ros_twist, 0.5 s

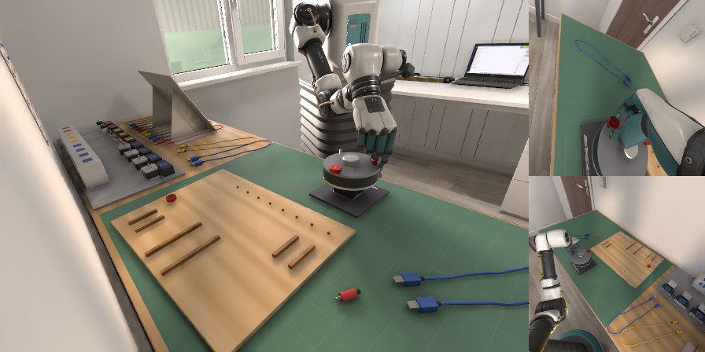R 604 -212 106, 0 1 -100, 99 -14 0, 10, tips 15 29 124, 15 64 125, 7 44 66, -10 40 59, -21 40 53. Base. Camera 1103 -545 387, -87 13 -48, 19 98 -9

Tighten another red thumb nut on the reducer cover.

twist: {linear: {x: 0.000, y: 0.000, z: 0.000}, angular: {x: 0.00, y: 0.01, z: -2.01}}
gripper: {position: 0.000}
thumb: {thumb_x: 0.000, thumb_y: 0.000, thumb_z: 0.000}
index: {index_x: 0.000, index_y: 0.001, index_z: 0.002}
middle: {middle_x: 0.000, middle_y: 0.002, middle_z: -0.006}
ring: {ring_x: -0.002, ring_y: 0.002, ring_z: -0.004}
little: {little_x: -0.001, little_y: 0.002, little_z: -0.004}
cmd_vel: {linear: {x: 0.000, y: 0.000}, angular: {z: 0.000}}
